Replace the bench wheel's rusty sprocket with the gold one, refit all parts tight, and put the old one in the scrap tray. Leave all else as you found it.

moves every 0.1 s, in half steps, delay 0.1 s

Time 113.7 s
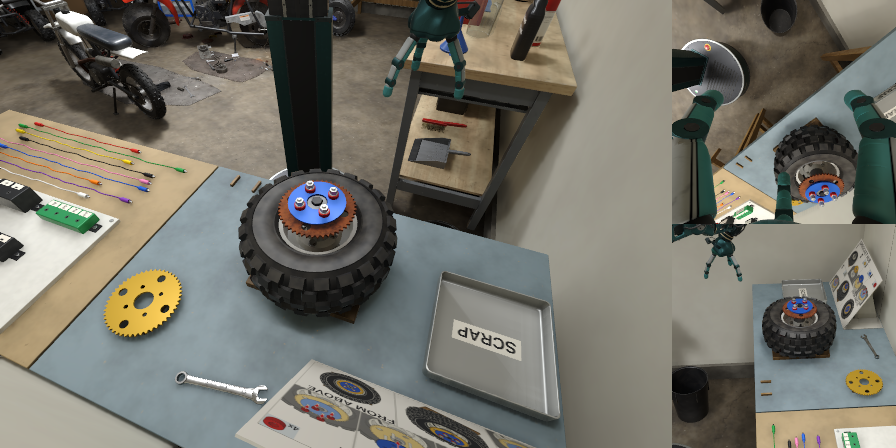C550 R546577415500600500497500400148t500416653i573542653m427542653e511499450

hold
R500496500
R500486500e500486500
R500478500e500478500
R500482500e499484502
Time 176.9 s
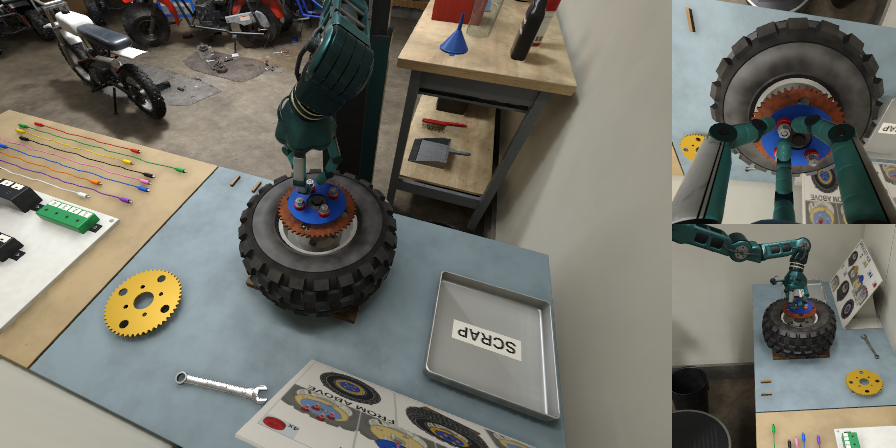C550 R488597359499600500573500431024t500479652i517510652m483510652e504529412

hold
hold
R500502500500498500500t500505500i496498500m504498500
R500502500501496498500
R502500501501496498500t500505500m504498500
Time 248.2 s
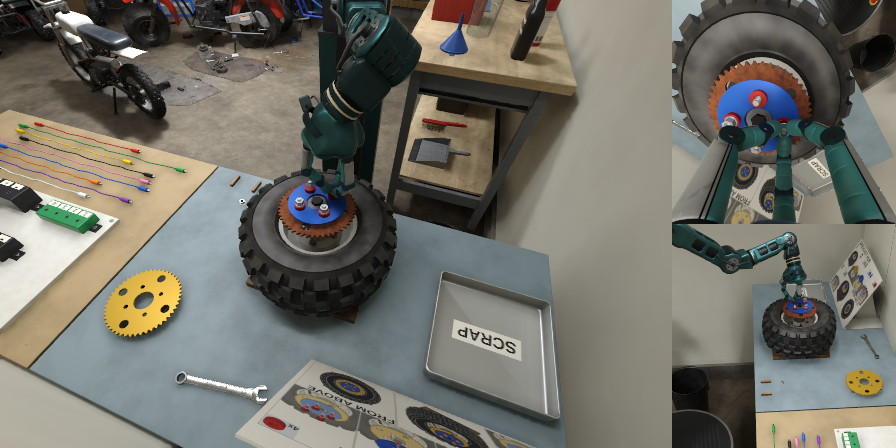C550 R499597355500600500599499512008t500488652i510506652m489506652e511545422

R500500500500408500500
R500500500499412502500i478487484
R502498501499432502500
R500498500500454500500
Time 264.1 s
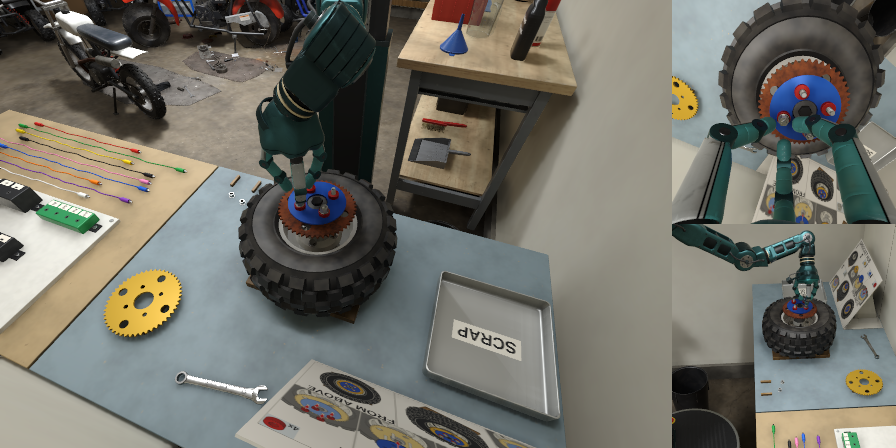C550 R484592347500600500596500470024t500480652i518510652m482510652e502539408

R500528500499498502500
R500520500
R501512498500498500500
R500506500
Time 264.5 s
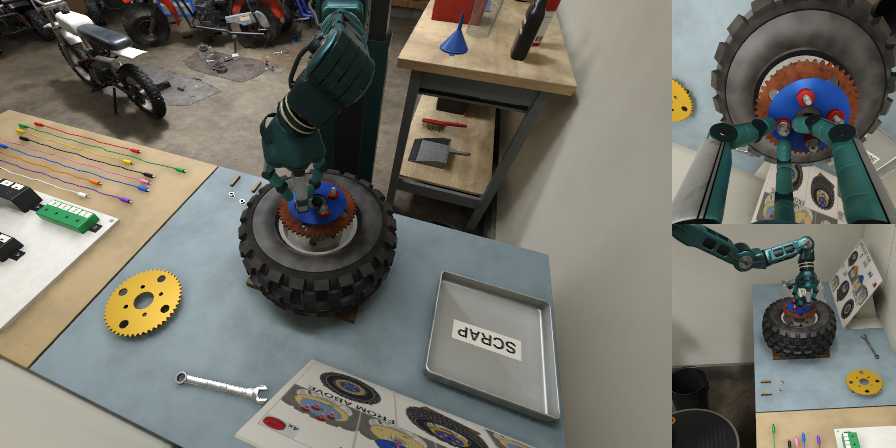C550 R484598348500600500596500472024t500480652i518510652m482510652e503539409

R500502500
hold
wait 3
R500500500500498500500t500504500i496498500m504498500
R500500500500496500500
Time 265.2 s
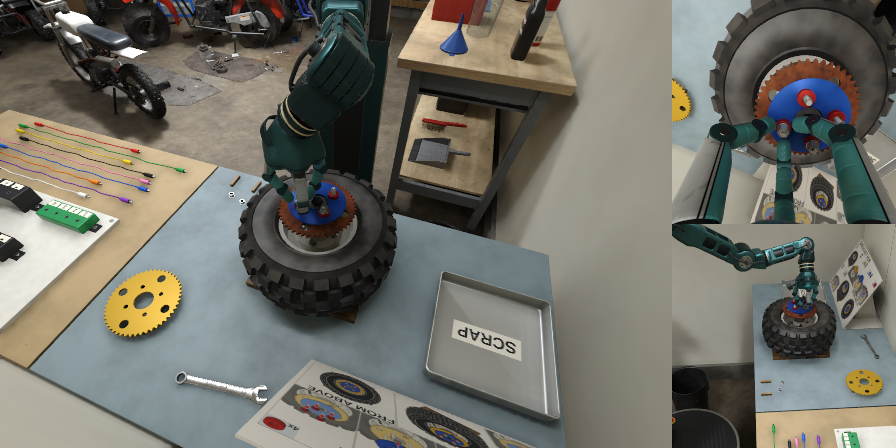C550 R484598347500600500596500472024t500480652i518510652m482510652e503539409

R499500502500496500500t500504500i496498500m504498500
R499500502500496500500t500504500i496498500m504498500
R500500500500496500500t500504500i496498500m504498500
R500500500500494500500t500504500i496498500m504497500
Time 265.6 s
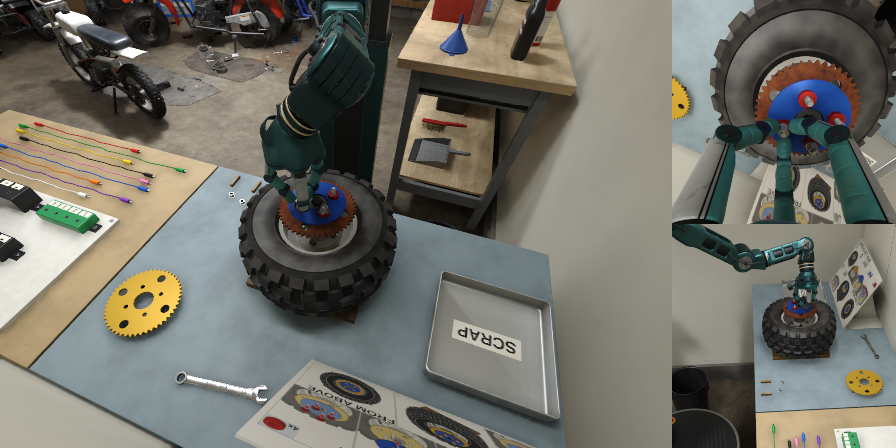C550 R484598348500600500597500475014t500485652i513508652m486508653e503540409

R500500500500488500500t500499500i496498500m500500499
R500500500500476500500t500504498i495497497m506497497
R500500500500442500500t500511494i487492491m515491491
R500500500500412500500t500515493i483490489m518489489
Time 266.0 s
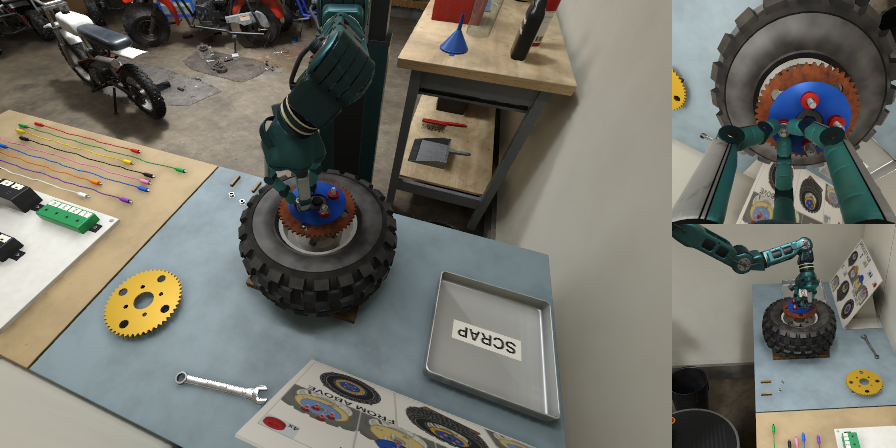C550 R484598347500600500599500486011t500486653i511506653m488507653e503542411

R500500500500398500500t500515493i483490489m518489489
R500500500497396500500t500516491i481489487m520488487
R502500501497396500500t500518490i479488485m522487485
R502500501500400500500t500518489i478487484m522487484
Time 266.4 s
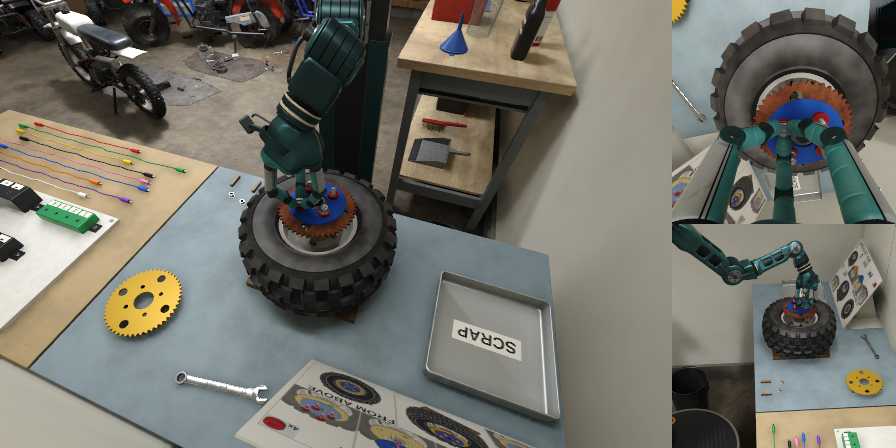C550 R484598347500600500583500555008t500488652i510506652m489506652e502553422

R500500500500424500500
R500500500500450500500
R502500501500472500500t500516491i481489487m519488487
R502500501498486499500t500513493i485491490m515491490
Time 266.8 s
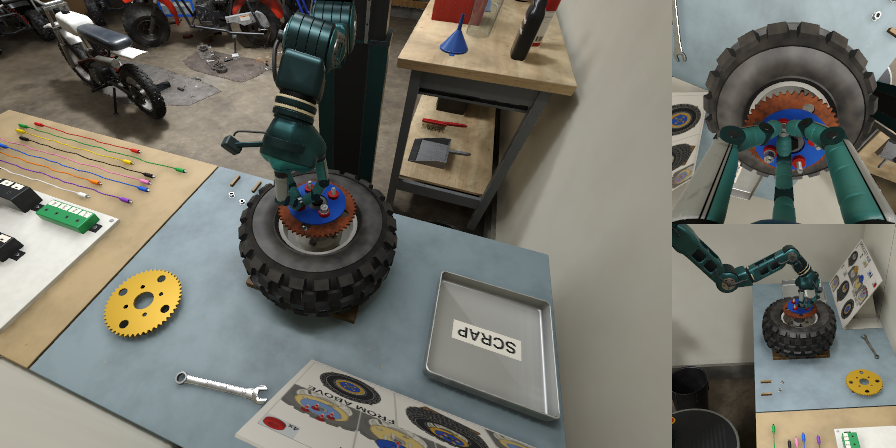C550 R484598347500600500539500592007t500488652i510506652m490506652e498556427

Ri485491490m515491490
Rm515490490
hold
Ri485490490
Rt500511494i487492492m513492492
